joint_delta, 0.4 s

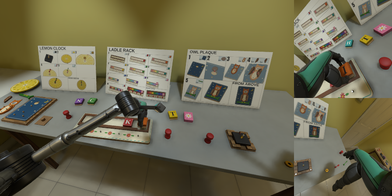R joints 115 90 -85 126 -114 101 -106, 421 -412 270, -1 0 -100, 69 -72 -1, 96, tips 15 -12 123, 21 106 124, 4 106 125, -13 107 122, -28 104 102. L joints 42 38 -45 117 23 -87 55, 508 123 55, 0 -2 -100, -100 -6 0, 40, tips 14 -18 124, 24 -73 125, 6 -73 125, -10 -42 56, -22 -41 51. Torso joints 232. Base. Head 11 32. Camera 149 17 494, 75 17 -63, 20 -98 -3

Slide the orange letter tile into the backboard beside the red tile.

Rt500500500 L469514507501492548511486t501489498i500506499m500505499r500500500l500500500 B500500500 E500500
